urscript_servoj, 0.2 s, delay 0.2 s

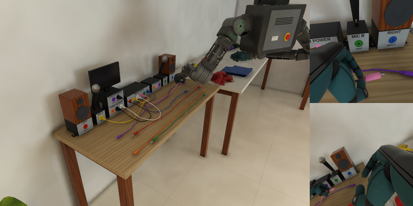R joints -33 46 -12 134 67 -14 27, 345 -99 248, 8 89 -44, 99 -2 15, 9, tips 18 30 106, 18 64 108, 7 43 75, -10 40 66. L joints -9 40 -19 105 3 -45 89, 493 303 63, 29 -39 -88, -77 -64 3, 0, tips 17 -36 106, 19 -53 108, 7 -44 67, -10 -41 60. Torso joints 491. Base. Camera -918 1194 726, 81 -37 -46, -42 -91 -1
servoj([-0.5687, 0.8084, -0.2149, 2.3399, 1.1678, -0.2523, 0.4660]) # right
rq_move(232) # right
set_thumb([0.018, 0.030, 0.106]) # right
set_index([0.018, 0.064, 0.108]) # right
set_middle([0.007, 0.043, 0.075]) # right
set_ring([-0.010, 0.040, 0.066]) # right
servoj([-0.1608, 0.6953, -0.3345, 1.8330, 0.0569, -0.7928, 1.5505]) # left
rq_move(255) # left
set_thumb([0.017, -0.036, 0.106]) # left
set_index([0.019, -0.053, 0.108]) # left
set_middle([0.007, -0.044, 0.067]) # left
set_ring([-0.010, -0.041, 0.060]) # left
set_torso([0.491])
set_base([0.000, 0.000, 0.0000])

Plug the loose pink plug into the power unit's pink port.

servoj([-0.5684, 0.8068, -0.2143, 2.3400, 1.1660, -0.2536, 0.4666]) # right
rq_move(231) # right
set_index([0.017, 0.064, 0.108]) # right
servoj([-0.1923, 0.4821, -0.1920, 1.8436, -0.1944, -1.0835, 1.8136]) # left
set_thumb([0.018, -0.042, 0.103]) # left
set_index([0.020, -0.046, 0.105]) # left
set_middle([0.007, -0.045, 0.065]) # left
set_ring([-0.010, -0.042, 0.058]) # left
set_base([0.000, 0.000, 0.0001])
